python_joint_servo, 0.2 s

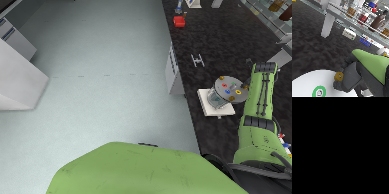R joints 36 36 62 -79 63, 581 -559 1033, 12 2 -99, 22 -98 0, 17, tips 17 25 124, 15 69 125, 7 44 64, -10 42 57. Torso joints 851. Base. Camera 116 8 1589, 48 6 -87, 13 -99 0
arm.servo_j([0.624, 0.634, 1.088, -1.371, 1.102])
arm.gripper.move(0.017)
arm.move_thumb(0.017, 0.025, 0.124)
arm.move_index(0.015, 0.069, 0.125)
arm.move_middle(0.007, 0.044, 0.064)
arm.move_ring(-0.010, 0.042, 0.057)
torso.move(0.851)
base.move(0.000, 0.000, 0.000)

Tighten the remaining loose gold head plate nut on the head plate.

arm.servo_j([0.669, 0.622, 1.036, -1.339, 0.711])
arm.gripper.move(0.019)
arm.move_thumb(0.016, 0.024, 0.124)
arm.move_index(0.015, 0.070, 0.125)
arm.move_middle(0.006, 0.043, 0.072)
arm.move_ring(-0.010, 0.041, 0.062)
